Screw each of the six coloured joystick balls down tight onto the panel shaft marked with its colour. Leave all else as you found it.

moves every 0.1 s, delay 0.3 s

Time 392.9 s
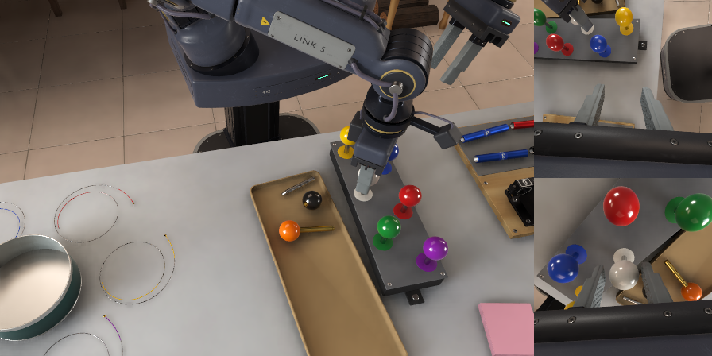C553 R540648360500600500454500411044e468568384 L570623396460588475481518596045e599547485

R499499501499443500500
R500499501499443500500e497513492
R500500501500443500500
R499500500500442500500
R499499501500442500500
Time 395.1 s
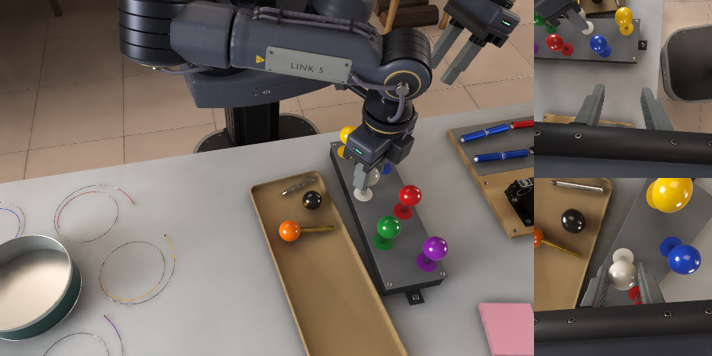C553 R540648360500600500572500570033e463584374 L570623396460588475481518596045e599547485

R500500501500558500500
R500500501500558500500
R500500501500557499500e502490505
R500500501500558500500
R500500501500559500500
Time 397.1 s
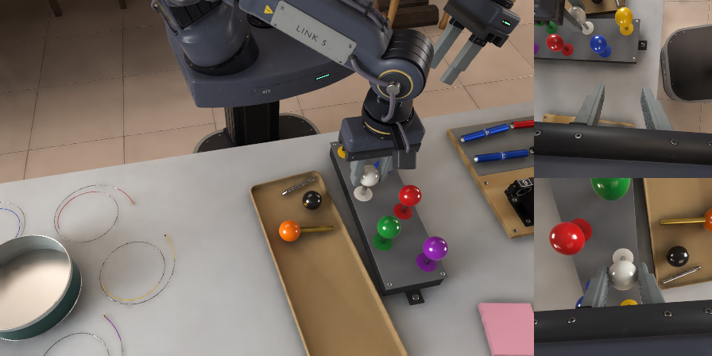C553 R540648360500600500400500493033e472563388 L570623396460588475481518596045e599547485

R500499501500557500500
R500499501500558500500
R500499501500557500500e510495509
R500499501500559500500
R500499501500553500512
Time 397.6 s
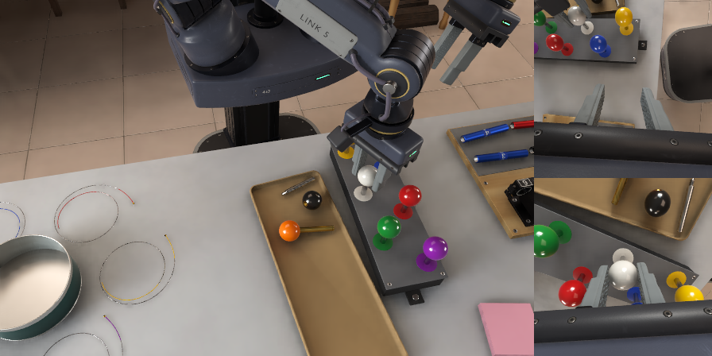C553 R540648360500600500444500583033e476558394 L570623396460588475481518596045e599547485

R500499501500534500500
R500499501500513500500
hold
R498500500500496500500
R498500500500477500500
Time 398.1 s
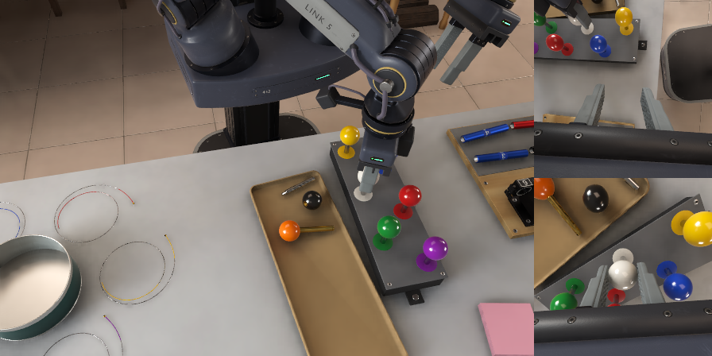C553 R540648360500600500530500595040e481555399 L570623396460588475481518596045e599547485

R499499501500456500500e491507489
R499499501500445500500
R499499500500443500500
R499500501500442500500
R499500501500443500500
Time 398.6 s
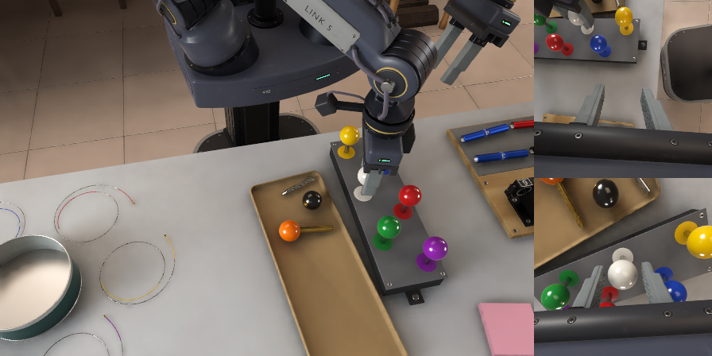C553 R540648360500600500501500600045e479556397 L570623396460588475481518596045e599547485

R499500501500442500500e491510487
R500499501500443500500
R499500501500442500500
R499499501500442500500
R499499500500443500500e492512488
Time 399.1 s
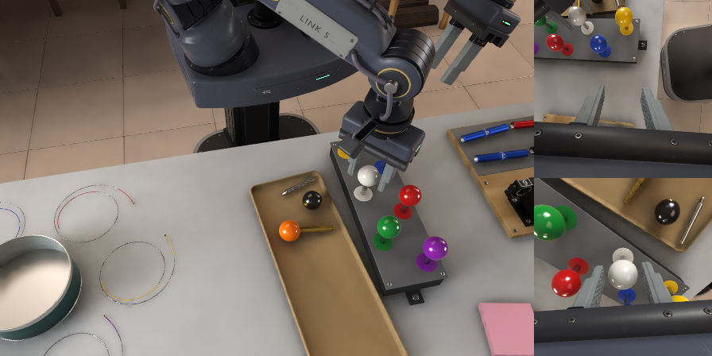C553 R540648360500600500415500552045e474560392 L570623396460588475481518596045e599547485

R499500500500443500500
R499500501500442500500
R500499501500442500500
R500499501500442500500e495513489
R499500501500443500500
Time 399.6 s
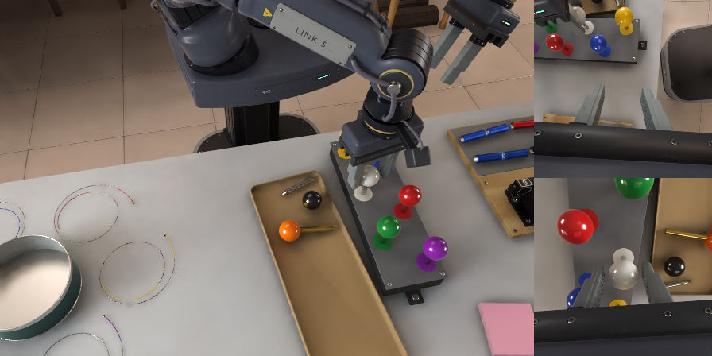C553 R540648360500600500412500453045e470565386 L570623396460588475481518596045e599547485

R499500501500443500500
R499500501500442500500
R500499500499443500500e496514491
R499499500500442500500
R499500501500442500500
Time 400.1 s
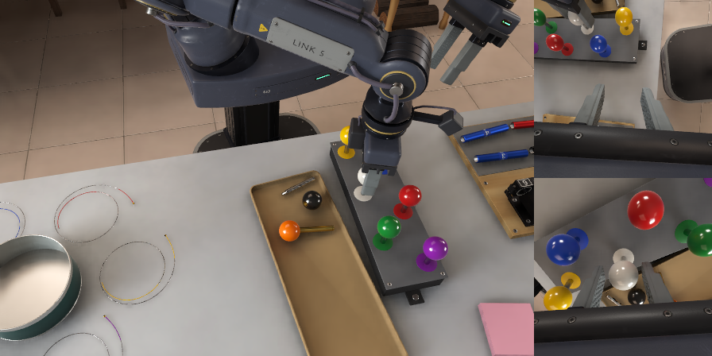C553 R540648360500600501496501400045e467570382 L570623396460588475481518596045e599547485

R499499501500442500500
R500499501500443500500e498513493
R500499501500442500500
R499500500500442500500
R499500501500442500500e497512494
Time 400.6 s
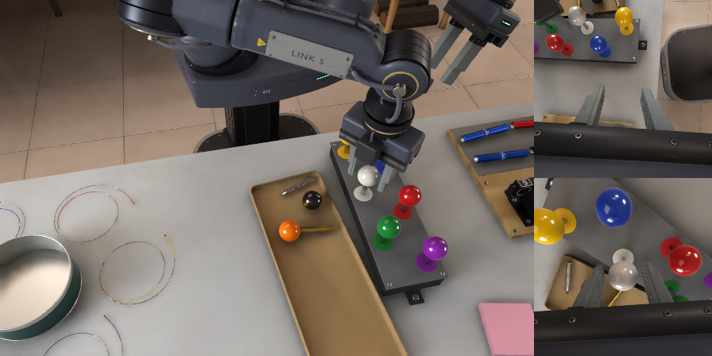C553 R540648360500600500578500437045e465576378 L570623396460588475481518596045e599547485

R499499501500443499500
R500500501500447500460
R500499500500464500460e500510496
R500499501500484500460
hold
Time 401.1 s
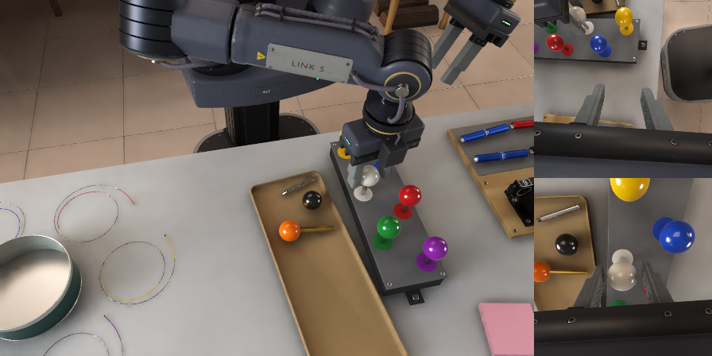C553 R540648360500600500590500544045e463582375 L570623396460588475481518596045e599547485

R499499501
hold
hold
hold
R500499501500500500465
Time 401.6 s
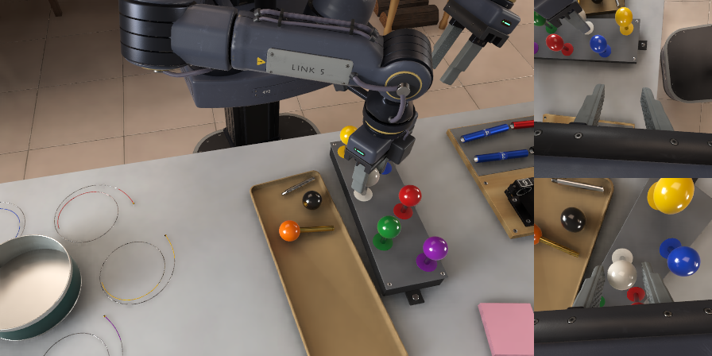C553 R540648360500600500570500572045e463585374 L570623396460588475481518596045e599547485

hold
hold
R500499501500522499500
R500499501500543499500
R500499501500553500500
R500499501500555500500e502492504
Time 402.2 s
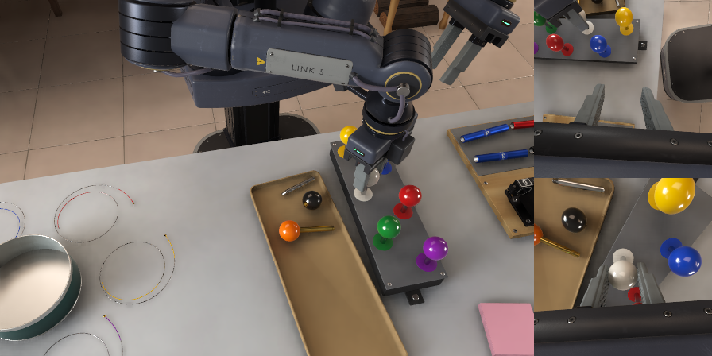C553 R540648360499600500570500572033e463585374 L570623396460588475481518596045e599547485

R500499501500554500500
R500499501500554500500
R500499501499555500500
R500499501499555500500e503491505
R500499501500554500500
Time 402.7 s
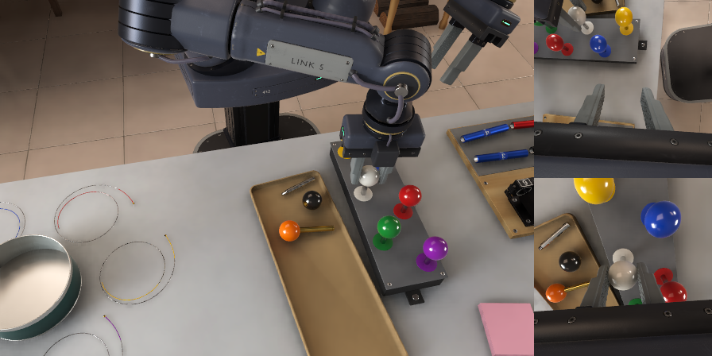C553 R540648360500600500600500492033e464580376 L570623396460588475481518596045e599547485

R500499501500554500500
R500499501500555500500
R500499501500555500500e504491506
R500499501500554500500
R500499501500555500500
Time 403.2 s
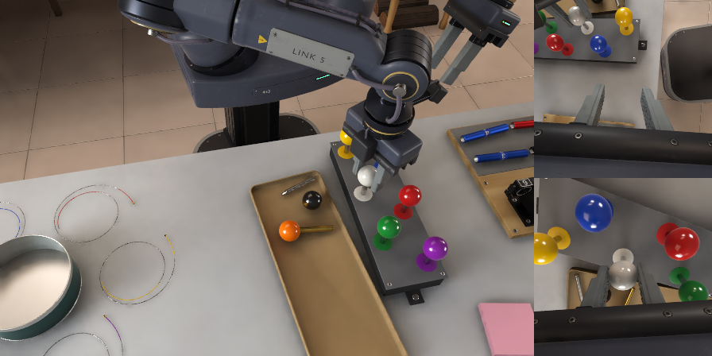C553 R540648360500600500549500413033e466574380 L570623396460588475481518596045e599547485

R500499501499554500500
R500499501499554500500e505492507
R500499501499554500500
R500499501499555500500
R500499501500555500500
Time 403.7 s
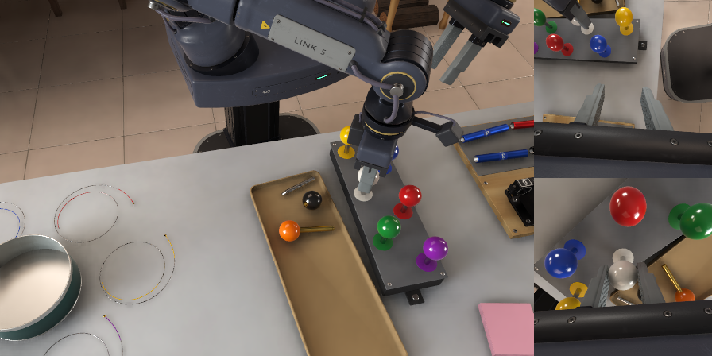C553 R540648360500600500455500411033e468568384 L570623396460588475481518596045e599547485

R500499501500554500500
R500499501500555500500e507492508
R500499501500554500500
R500499501500554500500
R500499501500555500500
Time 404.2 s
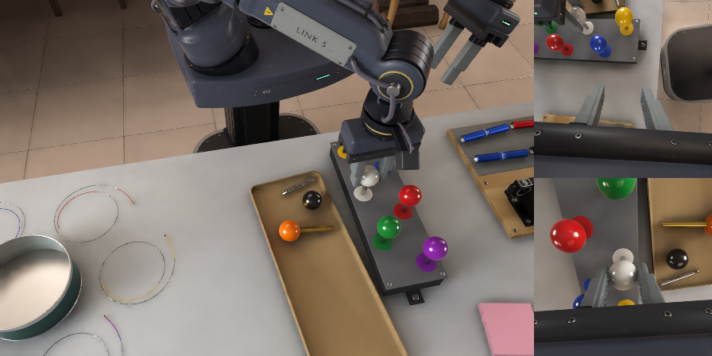C553 R540648360500600500401500487033e472563388 L570623396460588475481518596045e599547485

R500499501500554500500e508494508
R500499501500554500500
R500499501500553500500
R500499501500553500500
R500499501500553500500e510496509
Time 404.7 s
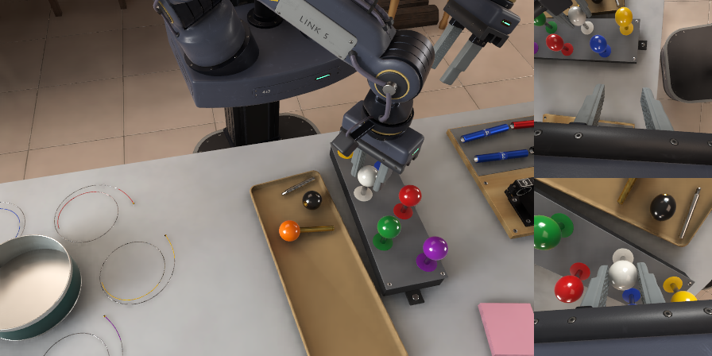C553 R540648360500600500428500569033e476559393 L570623396460588475481518596045e599547485

R500499501500550500511
R500499501500532500500
R500499501500513500500
hold
R498500500500496500500
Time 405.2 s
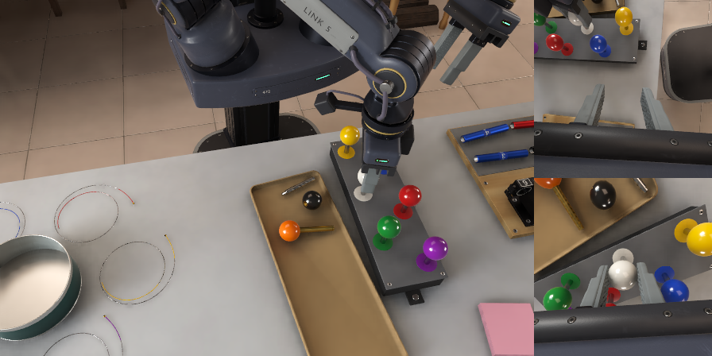C553 R540648360500600500523500597033e480556398 L570623396460588475481518596045e599547485

R498500500500477500500
R499499501500456500500
R499499501500444500500
R499500501500442500500
R499500501500443500500
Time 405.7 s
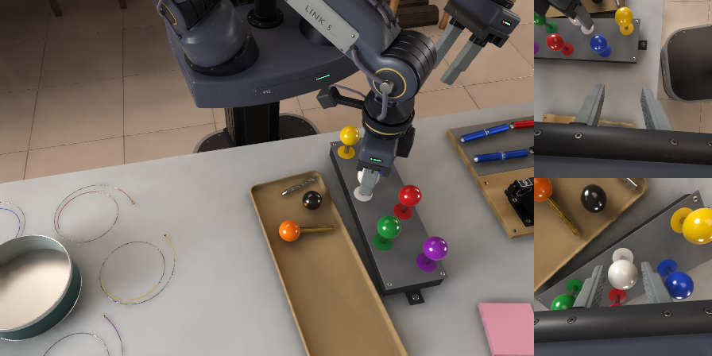C553 R540648360500600500530500595044e480556398 L570623396460588475481518596045e599547485

R499500501500443500500
R499499501500442500500
R499500500500443500500e491510487
R499500500500443500500
R499499500500443500500
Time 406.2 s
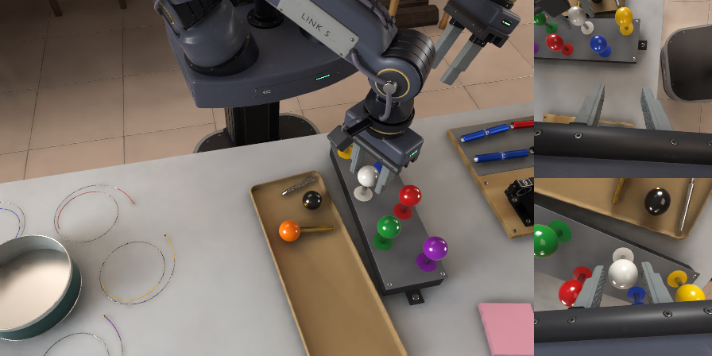C553 R540648360500600500428500570044e476559393 L570623396460588475481518596045e599547485

R499499501500443500500
R500499501500443500500e493512489
R499500501500443500500
R499500500500442500500
R499499501500443500500
